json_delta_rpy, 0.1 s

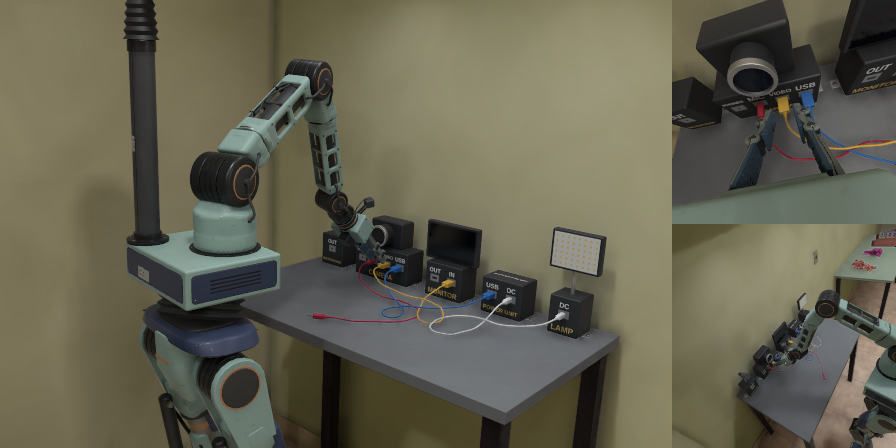R 656 200 94, 71 12 -69, 16 -99 0, 32. Base. Camera -739 -1266 687, 63 74 -24, 77 -64 3

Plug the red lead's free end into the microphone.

{"arm": {"position": {"x": -10.8, "y": -3.2, "z": 4.2}, "rotation": {"roll": -1.2, "pitch": 3.3, "yaw": 4.0}}}
